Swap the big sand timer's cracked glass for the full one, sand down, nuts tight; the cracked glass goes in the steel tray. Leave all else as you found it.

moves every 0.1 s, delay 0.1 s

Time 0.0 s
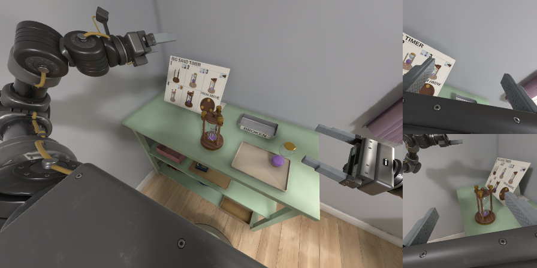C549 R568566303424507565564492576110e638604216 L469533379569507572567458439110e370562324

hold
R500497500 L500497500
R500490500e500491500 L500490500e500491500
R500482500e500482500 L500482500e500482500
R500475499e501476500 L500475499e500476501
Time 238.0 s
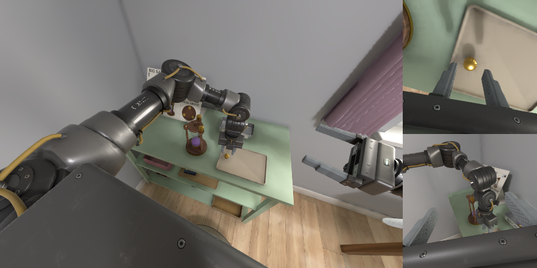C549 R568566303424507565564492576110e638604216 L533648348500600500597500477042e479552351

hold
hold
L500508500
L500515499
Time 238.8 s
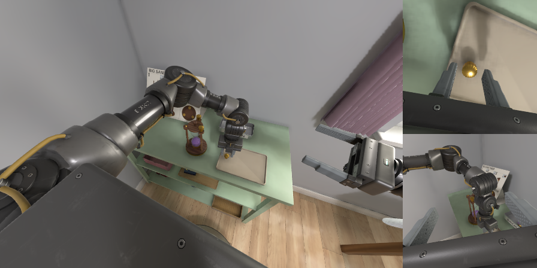C549 R568566303424507565564492576110e638604216 L533655348500600500597500478042e479556351

L500507500
L500504500
L500502500
hold
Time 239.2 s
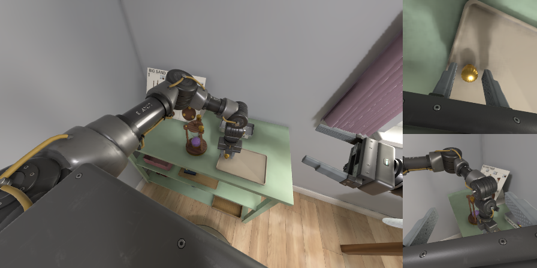C549 R568566303424507565564492576110e638604217 L533658348500600500597500477042e480559351

hold
L500500500500500500460
L500500500500500500460
L500500500500500500460
hold
L500500500500500500473
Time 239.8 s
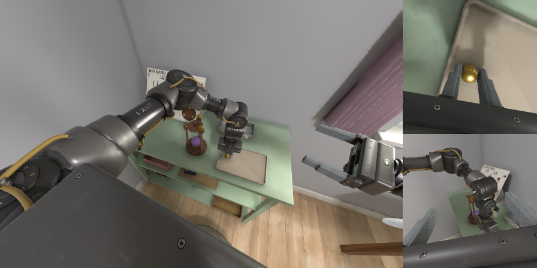C549 R568566303424507565564492576110e638604217 L533658348500600500597500477024e480559351

hold
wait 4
L499480500500484500500e497487503
L499459500500468500500e490476504
L497444501500459500500e489462506
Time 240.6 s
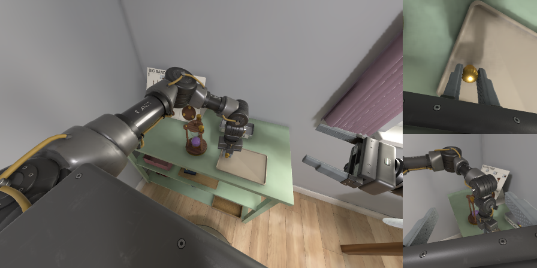C549 R568565303424507565564492576110e638603217 L533652348500600500600500491024e480557351

L494442501500456500500e489452503
L490442503500455500500e486447501
L486443505499454500500e481451500
L480445507499454501500e477451498
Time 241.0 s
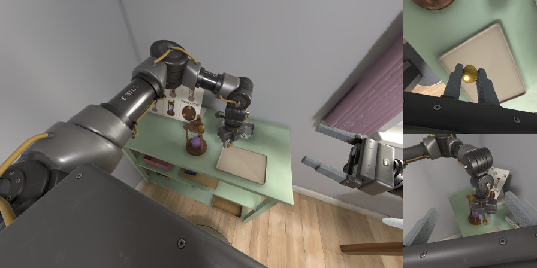C549 R568566303424507565564492576110e638604217 L530630349501600501586499551024e475540353

L474448508499454501500e473455497
L467452510500454500500e466456496
L461456512500454500500e458464497
L455464514499455500500e455469496
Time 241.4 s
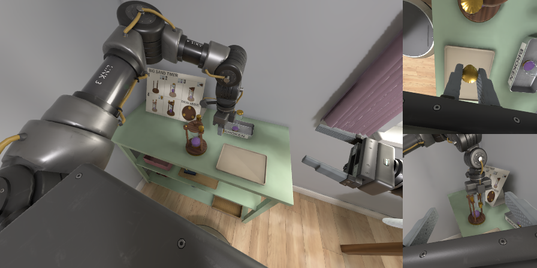C549 R568566303424507565564492576110e638604217 L519610353500600501538499592024e463521352

L451472516499454500500e451478497
L448481517499454500500e450486497
L446490518499455500500e450491496
L448499517500458501500e454497496
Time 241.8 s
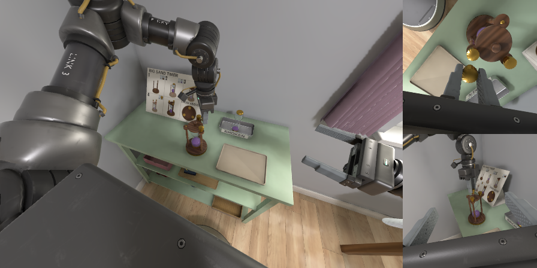C549 R568566303424507565564492576110e638604216 L499600359501600500475500597024e443512350

L454506514500462501500e460507499
L465514511500468501500e470515502
L476517508500474500500e480513502
L488513504500485500500e490509502
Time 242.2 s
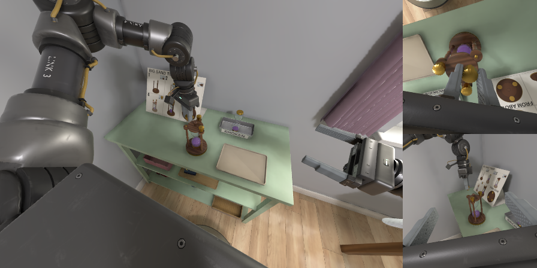C549 R568566303424507565564492576110e638604216 L482603365500600500431500572024e427514350

L497505501500494500500
hold
hold
hold
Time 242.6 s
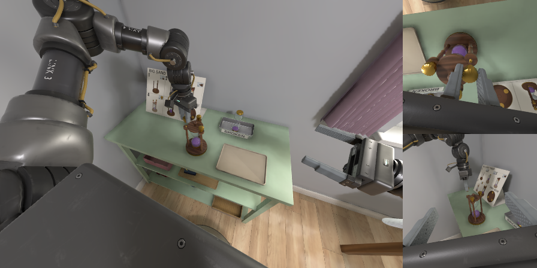C549 R568566303424507565564492576110e638604216 L480606365500600500424500565024e424517350

L499507500500500500508
L498513500
L498516500
L500514500
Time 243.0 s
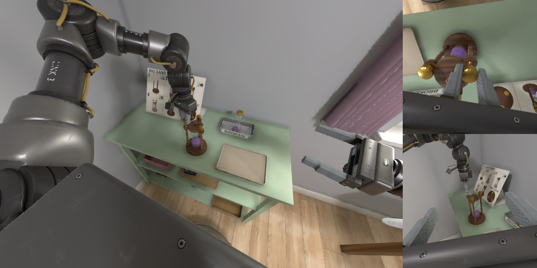C549 R568566303424507565564492576110e638604216 L480609365500600500424500565024e424518351

L500512500
L500508500500504500500
L500504500500522500500
L500501500500542500500e502494498
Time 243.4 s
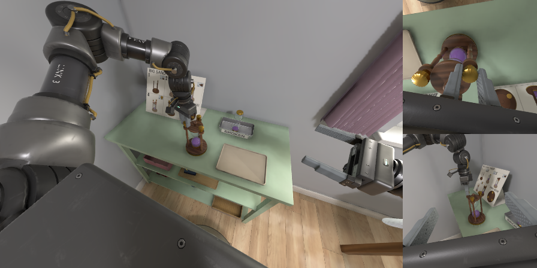C549 R568566303424507565564492576110e638604216 L480613365500600500428500569024e425521352

L500501500500553500500
L500501500500555500500
L500501500500556500500e502493498
L501501500500556500500
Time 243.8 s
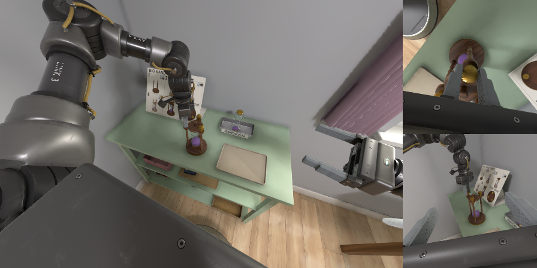C549 R568566303424507565564492576110e638604217 L480613366500600500491500600024e425519352

L501501499500556500500e499503501
L500501499500555500500
L500501499500556500500
L500501499500556500500
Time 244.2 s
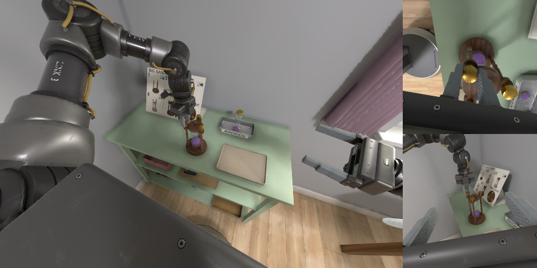C549 R568566303424507565564492576110e638604216 L480613365500600500564500577024e426519351

L500501499500556500500e500502501
L500501499500556500500
L500501499500556500500
L500501499500556500500
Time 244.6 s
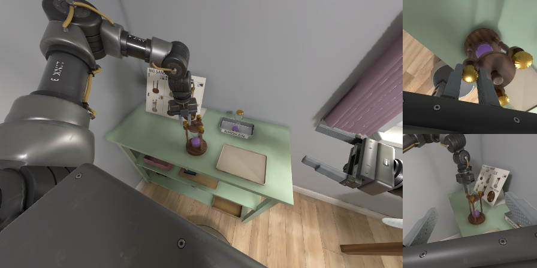C549 R568566303424507565564492576110e638604216 L480613366500600500600500509024e425519351

L500501499500556500500
L500501499499555500500e499504501
L500501499499556500500
L500501499500556500500
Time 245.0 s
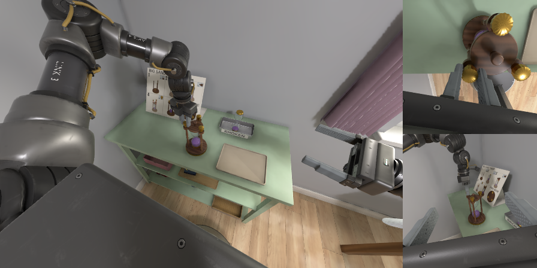C549 R568566303424507565564492576110e638604216 L480613366500600500576500435024e426518351

L500501499500555500500
L500501499500555500500e500503501
L500501499500556500500
L499500499500556500500
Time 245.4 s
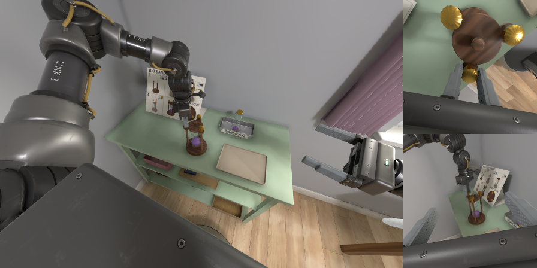C549 R568566303424507565564492576110e638604217 L480613366500600500508500400024e426518351

L499501500500556500500
L500501500500556500500
L500500500500555500500e500503501
L500500500500556500500
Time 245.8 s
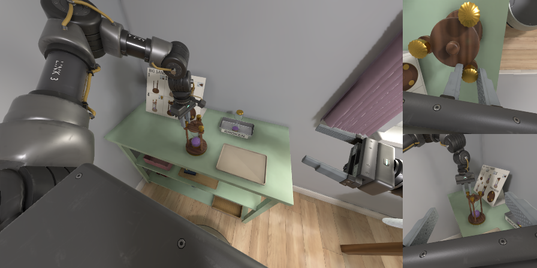C549 R568566303424507565564492576110e638604217 L480613366500600500435500424024e426518351

L500500500500555500500
L500500500500552500500
L500500500500534500500
hold
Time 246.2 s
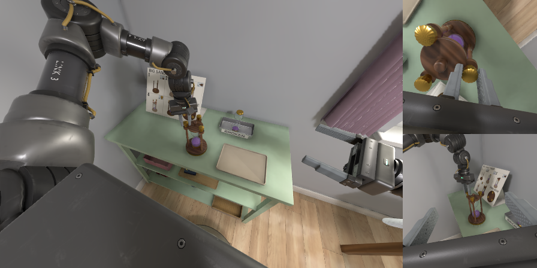C549 R568566303424507565564492576110e638604217 L480613365500600500401500487024e426518351

hold
hold
L500501500500500500510
L500501500500500500508
hold
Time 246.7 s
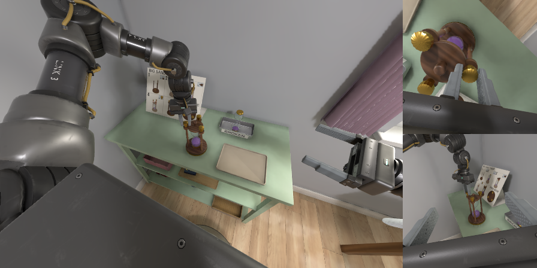C549 R568566303424507565564492576110e638604217 L480613365500600500400500492024e426518351

L500500500
L500499500500488500500
L500499500500465500500
L500500500500448500500
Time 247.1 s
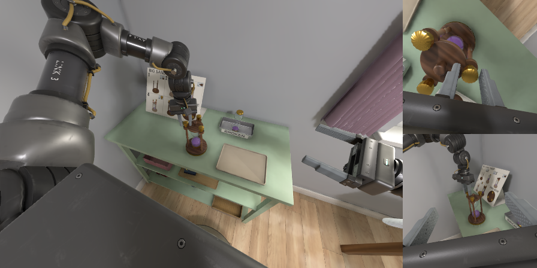C549 R568566303424507565564492576110e638604216 L480613365500600500401500487032e426518351

L499501500500442500500
L500500500500441500500e499504501
L500500500500441500500
L500500500500441500500
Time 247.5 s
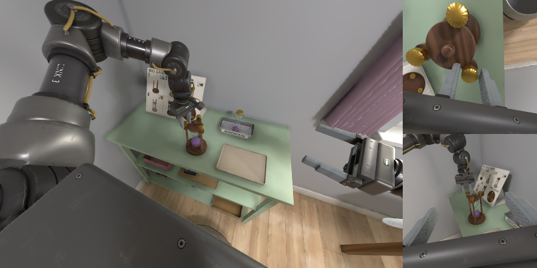C549 R568566303424507565564492576110e638604216 L480613365500600500438500422032e425521352

L499500500500440500500
L500500500500440500500e499504501
L500500500500441500500
L500500499500441500500
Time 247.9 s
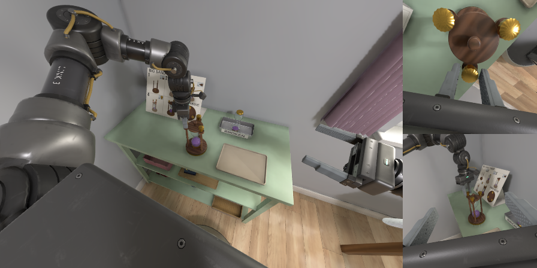C549 R568566303424507565564492576110e638604217 L480613365500600500517500401032e424523352

L500500499500440500500e501502501
L500500500500441500500e503494499
L500499500500441500500
L500500500500441500500
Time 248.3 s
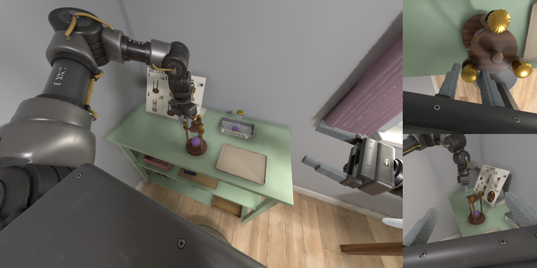C549 R568566303424507565564492576110e638604216 L480614365500600500584500446032e424523353

L500500500500441500500e499505501
L500500500500440500500e502496499
L500500500500441500500e502495499
L500499499500441500500
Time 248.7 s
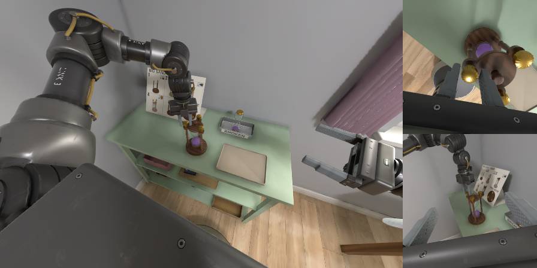C549 R568566303424507565564492576110e638604216 L480613365500600500596500527032e424524353

L500500499499441500500e499503501
L500500500499441500500
L500500501500441500500e502496499
L500500500500441500500
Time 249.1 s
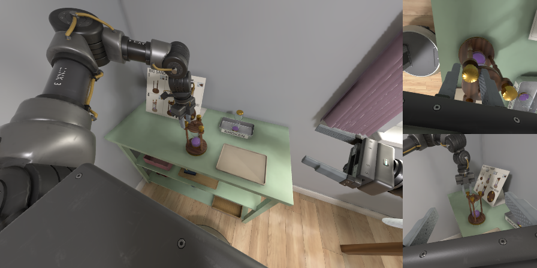C549 R568566303424507565564492576110e638604216 L480614365500600500545500589032e424524353

L500499500500441500500e500498499
L499500499500440500500
L500500500500441500500e500500500
L500501500500441500500e501495499
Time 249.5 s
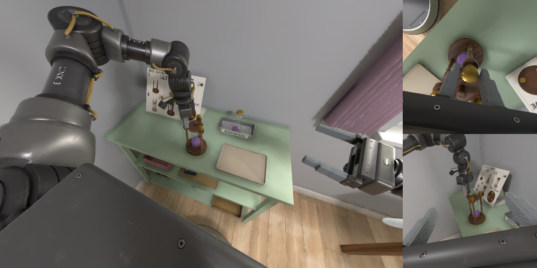C549 R568566303424507565564492576110e638604217 L480613366500600500464500593032e424524353

L500500500500441500500
L500500499500453500500
L500499500500475500500
hold
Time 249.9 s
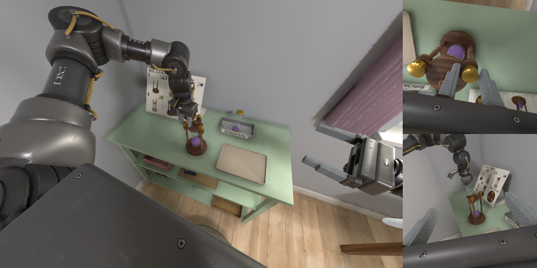C549 R568566303424507565564492576110e638604217 L480613365500600500409500541032e424524353

hold
L500500500500500500490
hold
hold
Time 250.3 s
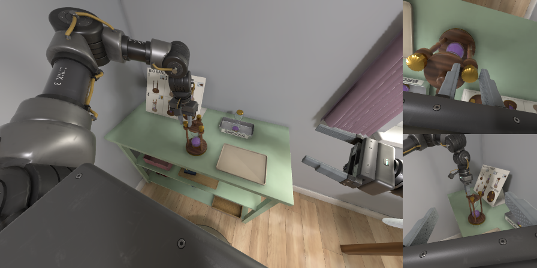C549 R568566303424507565564492576110e638604216 L480613365500600500406500535027e424524353

hold
hold
L500500499500500500497
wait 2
L500500499500524500500e501496499
L500500499500547500500
L500500499500558500500
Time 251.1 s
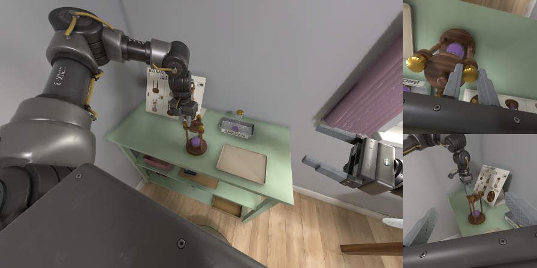C549 R568566303424507565564492576110e638604216 L480613365500600500411500545024e424523352

L500500499500559500500e502493498
L500500499500560500500
L500500500500559500500
L500500500500559500500e503493498
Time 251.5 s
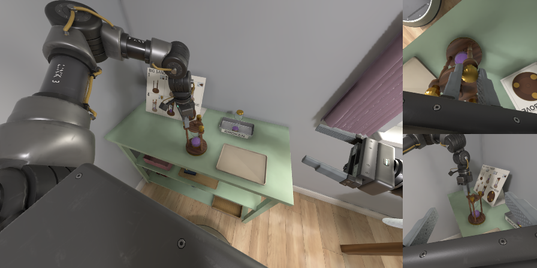C549 R568566303424507565564492576110e638604216 L480613365500600500472500596024e425521352

L500500500500560500500
L500500500500559500500
L500500500500559500500
L500500500500559500500e500502501
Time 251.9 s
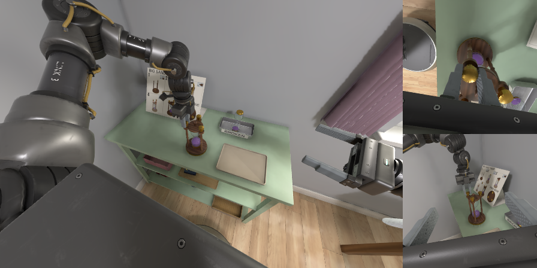C549 R568566303424507565564492576110e638604217 L480613366500600500553500585024e426519351

L500500500500559500500
L500500500500559500500
L500500500500559500500
L500500500500559500500e499503501
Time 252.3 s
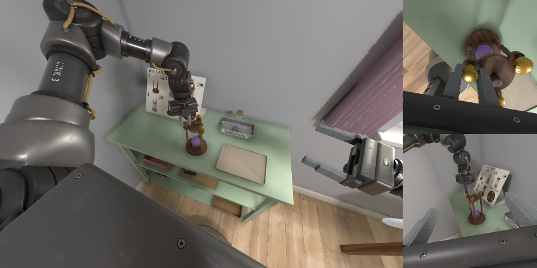C549 R568566303424507565564492576110e638604216 L480614365500600500598500518024e426519351

L500500500500560500500
L500500500500560500500
L500500500500559500500
L500500500500558500500e498502500
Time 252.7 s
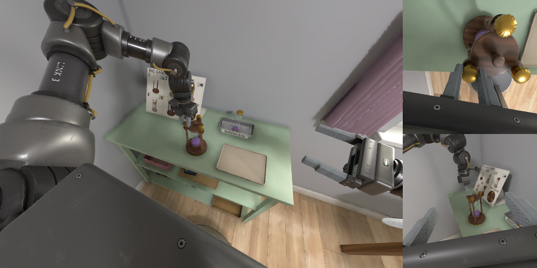C549 R568566303424507565564492576110e638604216 L480614365500600500579500439024e426519352

L500500500500559500500
L500500500500559499500
L500500500500560500500
L500500500500559500500e500501501
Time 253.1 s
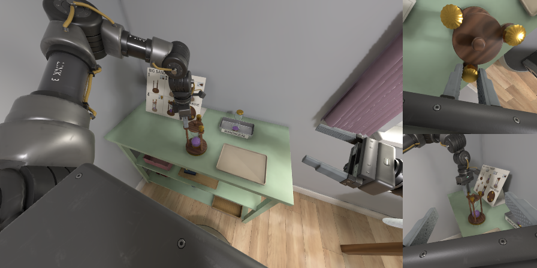C549 R568566303424507565564492576110e638604217 L480613365500600500508500400024e426519351

L500500500500559500500
L500500500500559500500
L500500499500560500500
L500500499500559500500
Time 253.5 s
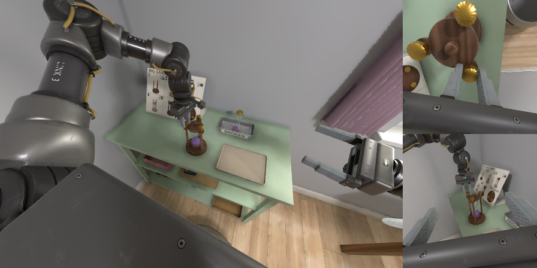C549 R568566303424507565564492576110e638604216 L480614365500600500431500427024e426519351

L500500499500555500500
L500500499500536500500
hold
hold
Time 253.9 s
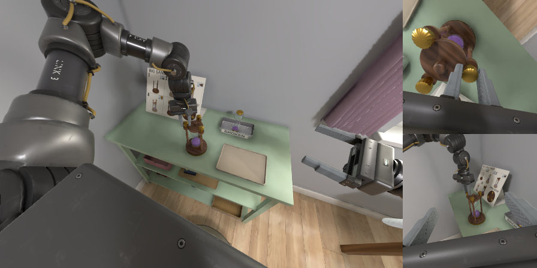C549 R568566303424507565564492576110e638604216 L480614365500600500400500490024e426517351

hold
L500500499500500500508
hold
hold
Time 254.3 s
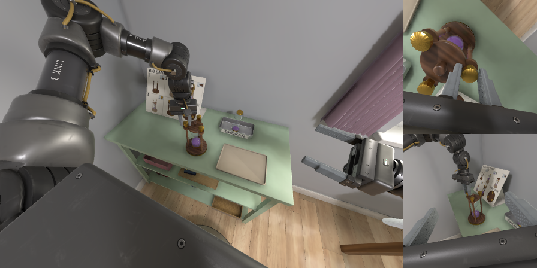C549 R568566303424507565564492576110e638604216 L480614365500600500400500493032e426517351

hold
L500500501499487500500
L500500501499465500500e500501500
L500500500500448500500
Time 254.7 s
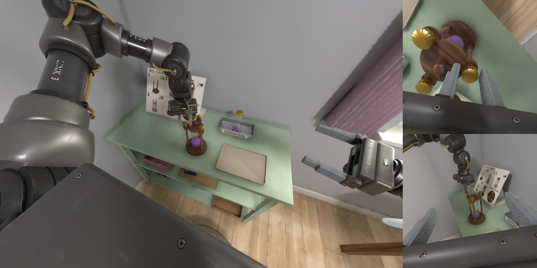C549 R568566303424507565564492576110e638604216 L480614365500600500402500480032e426518351

L500500500501441500500
L500500500500441500500
L499500500500441500500
L500500500500441500500e498504501
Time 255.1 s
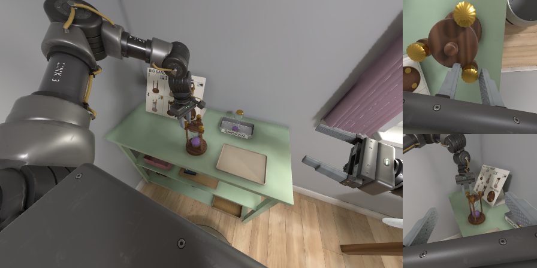C549 R568566303424507565564492576110e638604217 L480614366500600500447500415032e425520352

L500500500500441500500
L500500499500441500500
L500500499500441500500
L500500500500440500500e499504501
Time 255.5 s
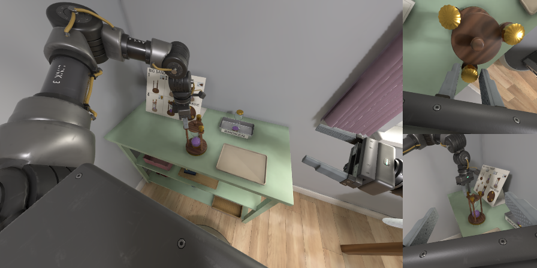C549 R568566303424507565564492576110e638604217 L480613365500600500527500404032e424522352

L500500501500441500500
L500500500500441500500
L500500499500441500500e500500500
L500500500500440500500e502494499
